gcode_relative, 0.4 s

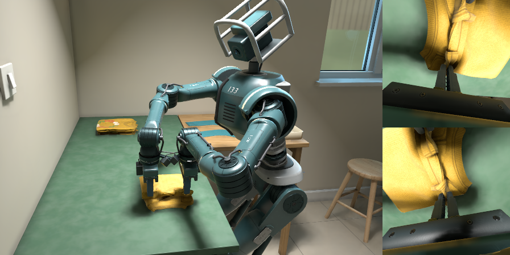R 422 149 44, 0 -9 -100, -1 100 -9, 7. L 294 144 40, 1 -12 -99, 1 -99 12, 4. Base. Camera 467 1126 616, -17 -93 -33, -98 17 3

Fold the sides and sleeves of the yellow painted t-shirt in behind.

T1 G91 G1 X-0.9 Y0.6 Z0.2 A0.3 B0.1 C0.1 S22.2
T2 G91 G1 X-0.4 Y0.0 Z0.3 A0.5 B0.1 C0.0 S19.0
